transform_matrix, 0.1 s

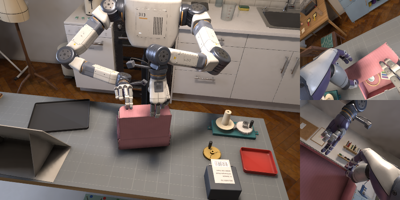R 590 -33 1092, 89 23 -39, 38 9 92, 0, tips 15 38 124, 24 51 126, 7 52 125, -10 43 56, -22 42 51. L 605 72 1123, -33 -8 -94, -91 -23 34, 60, tips 15 -9 124, 24 -84 125, 6 -84 125, -10 -40 66, -21 -39 60. Base. Camera 1390 142 1802, -77 -8 -63, -13 99 2
right matrix: -0.244 0.378 0.893 0.590 0.970 0.089 0.228 -0.033 0.007 0.921 -0.389 1.092; gripper: 0.000; thumb: 0.015 0.038 0.124; index: 0.024 0.051 0.126; middle: 0.007 0.052 0.125; ring: -0.010 0.043 0.056; little: -0.022 0.042 0.051
left matrix: 0.241 -0.911 -0.335 0.605 -0.971 -0.227 -0.082 0.072 -0.001 0.345 -0.939 1.123; gripper: 0.060; thumb: 0.015 -0.009 0.124; index: 0.024 -0.084 0.125; middle: 0.006 -0.084 0.125; ring: -0.010 -0.040 0.066; little: -0.021 -0.039 0.060
base: 0.000 0.000 0.000

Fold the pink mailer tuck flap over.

right matrix: -0.242 0.391 0.888 0.591 0.970 0.095 0.222 -0.034 0.003 0.915 -0.403 1.087; thumb: 0.017 0.064 0.112; index: 0.020 0.038 0.121; middle: 0.005 0.040 0.118; ring: -0.011 0.042 0.056; little: -0.021 0.042 0.051
left matrix: 0.240 -0.911 -0.335 0.605 -0.971 -0.226 -0.082 0.072 -0.001 0.345 -0.939 1.123; gripper: 0.059; thumb: 0.015 -0.010 0.124; middle: 0.006 -0.085 0.125; little: -0.021 -0.039 0.059
